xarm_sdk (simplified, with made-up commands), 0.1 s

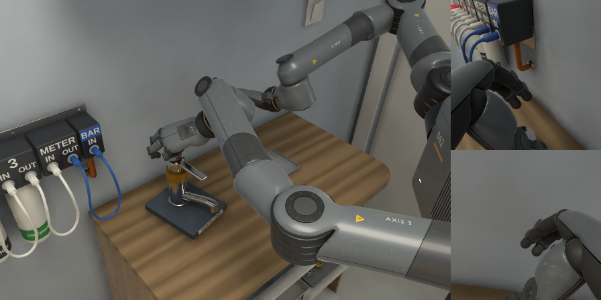R 571 -319 188, 58 21 -79, 61 -75 25, 67, tips 17 5 123, 27 88 125, 6 88 125, -16 88 121. L 680 -164 195, 31 -42 -85, -84 -54 -4, 56, tips 17 -10 123, 27 -82 125, 6 -83 125, -13 -40 67. Base. Camera 435 595 796, 11 -78 -61, -99 -16 2
right.set_servo_cartesian([571.4, -318.7, 188.2, 162.4, -34.1, 49.1])
right.set_gripper_position(590)
right.move_thumb(16.6, 4.9, 123.4)
right.move_index(27.3, 87.7, 124.9)
right.move_middle(5.6, 88.2, 124.8)
right.move_ring(-16.3, 88.0, 120.8)
left.set_servo_cartesian([679.6, -163.7, 195.3, -177.3, -31.4, -58.6])
left.set_gripper_position(497)
left.move_thumb(16.9, -10.0, 123.1)
left.move_index(26.8, -82.5, 125.2)
left.move_middle(5.6, -82.8, 124.6)
left.move_ring(-13.1, -40.1, 66.8)
base.move(0.0, 0.0, 0.0)

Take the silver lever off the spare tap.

right.set_servo_cartesian([571.4, -318.7, 187.9, 162.4, -34.1, 49.1])
right.set_gripper_position(586)
right.move_thumb(16.6, 4.3, 123.3)
right.move_index(27.7, 87.5, 124.9)
right.move_middle(5.6, 88.3, 124.8)
right.move_ring(-15.9, 88.2, 120.8)
left.set_servo_cartesian([678.6, -162.7, 195.6, -177.3, -31.7, -58.5])
left.set_gripper_position(494)
left.move_thumb(16.4, -10.7, 123.2)
left.move_index(27.0, -82.6, 125.1)
left.move_middle(5.6, -82.4, 124.4)
left.move_ring(-13.3, -40.0, 66.6)
